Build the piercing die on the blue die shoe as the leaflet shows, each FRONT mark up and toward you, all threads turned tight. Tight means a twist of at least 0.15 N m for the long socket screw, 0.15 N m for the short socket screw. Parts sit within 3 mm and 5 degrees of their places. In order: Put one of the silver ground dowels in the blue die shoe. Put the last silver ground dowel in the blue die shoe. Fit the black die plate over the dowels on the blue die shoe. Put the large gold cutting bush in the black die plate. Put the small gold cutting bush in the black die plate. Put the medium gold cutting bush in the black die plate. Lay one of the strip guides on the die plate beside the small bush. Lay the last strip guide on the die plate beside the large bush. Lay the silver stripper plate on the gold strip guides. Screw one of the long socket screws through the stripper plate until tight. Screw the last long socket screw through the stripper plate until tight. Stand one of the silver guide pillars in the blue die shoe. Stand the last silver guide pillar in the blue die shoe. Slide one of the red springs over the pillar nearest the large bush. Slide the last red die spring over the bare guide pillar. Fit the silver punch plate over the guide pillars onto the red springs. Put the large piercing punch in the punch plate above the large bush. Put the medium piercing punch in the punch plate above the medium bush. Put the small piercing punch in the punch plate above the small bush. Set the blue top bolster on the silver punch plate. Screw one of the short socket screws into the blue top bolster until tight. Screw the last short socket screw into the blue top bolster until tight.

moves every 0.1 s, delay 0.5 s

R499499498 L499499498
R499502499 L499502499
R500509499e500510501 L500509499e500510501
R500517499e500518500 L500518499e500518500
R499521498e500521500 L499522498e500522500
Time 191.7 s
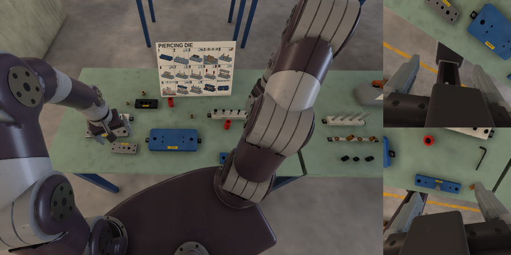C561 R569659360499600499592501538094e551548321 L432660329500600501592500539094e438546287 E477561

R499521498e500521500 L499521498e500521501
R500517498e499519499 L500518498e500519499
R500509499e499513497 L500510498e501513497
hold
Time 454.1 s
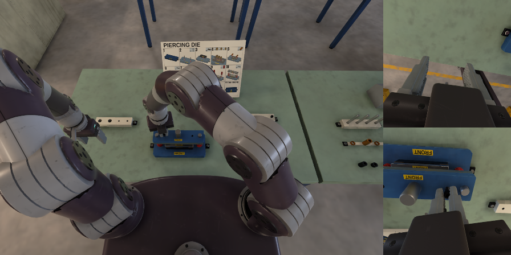C561 R472685344500600501403500478011e502574311 L406673330500600500600500501063e427557299 E499561

R501501499500550500500
R501501499500557500500
R501501499501558500500
R501501499501558500500
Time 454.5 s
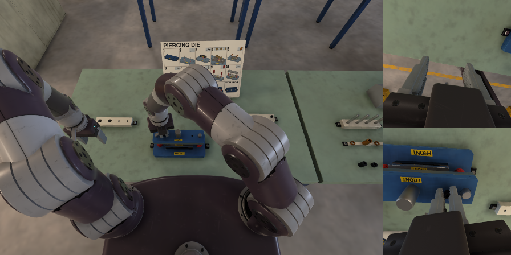C561 R472688344500600501403500478011e501576312 L405673330500600500600500501063e427557299 E499561

R501501499500558500500
R501501499500558500500
R501501499500559500500
R501501499501558500500
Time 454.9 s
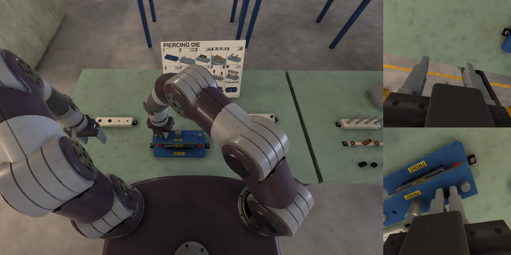C561 R472688344501600501407501536011e501576312 L405673330500600500600500501063e427557300 E499561

R501501499501558500500
R501501499500558500500
R501501499500558500500
R501501499501559500500
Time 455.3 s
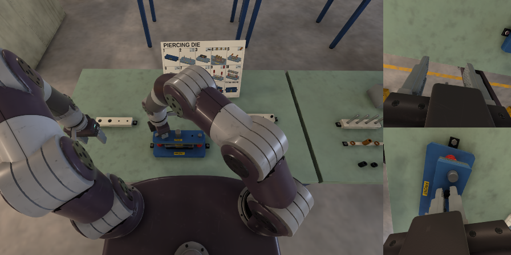C561 R472688344503600500470501595011e501577312 L406673330500600500600500501063e427557299 E499561

R501501499501558500500
R501501499501559500500
R501501499501558500500
R501501499501558500500
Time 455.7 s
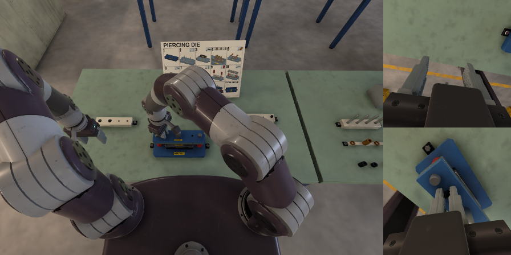C561 R472688344503600498555500584011e501577312 L405673330500600500600500501063e427557299 E499561

R501501499501559500500
R501501499501558500500
R501501499501558500500
R501501499501558500500
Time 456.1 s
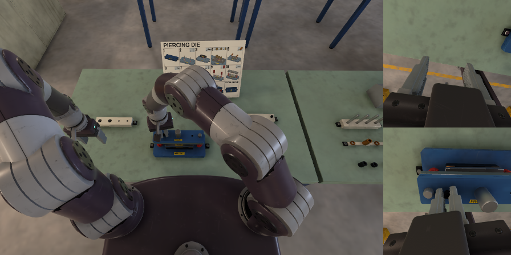C561 R472688344502600497600498498011e501577313 L405673330500600500600500501063e427557300 E499561

R501501499501559500500
R501500499501559500500
R501500499501553500510
R501500499501534500506
